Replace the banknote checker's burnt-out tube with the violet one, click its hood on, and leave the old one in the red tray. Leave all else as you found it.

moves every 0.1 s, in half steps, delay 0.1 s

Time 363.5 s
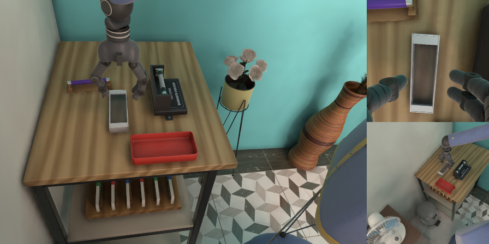C543 R467631421496600500598504518066t500455676i515544678m485544678e560501462

R559452526494500526500e595476595
R556472526494500529500e596492597
R556478526495500531500e601500596
R561484524493500532500e606510599
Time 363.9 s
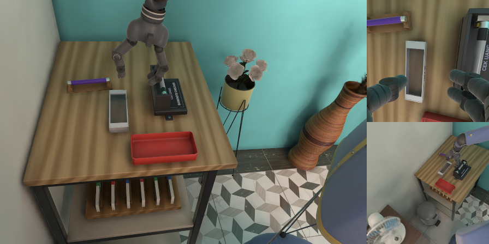C543 R479621427475597496595525518066t500455676i515544678m485544678e582493481

R565492526492500536500e610526601
R565500526493500538500
R563508527491498539500
R559514526491498539500e611560589
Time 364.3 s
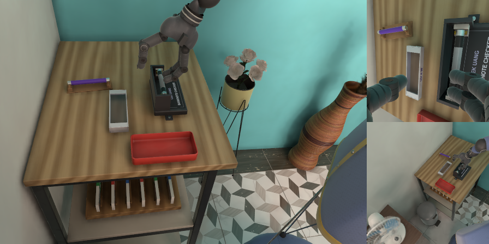C543 R492620433450586491584551516066t500455676i515544678m485544678e605497502

R556520526491500539500e607570582
R548522519491500539500
R544530520491500539500
R534534518493500535500
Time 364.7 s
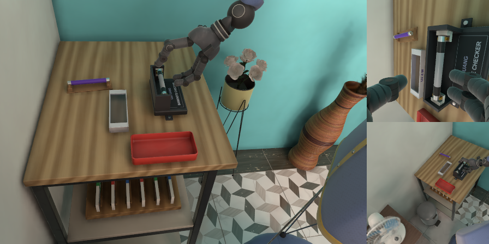C543 R502624438427567486566574512066t500455676i515544678m485544678e628512520

R518534511495500528500
R503528503496498520500
R499514498498498510500
hold
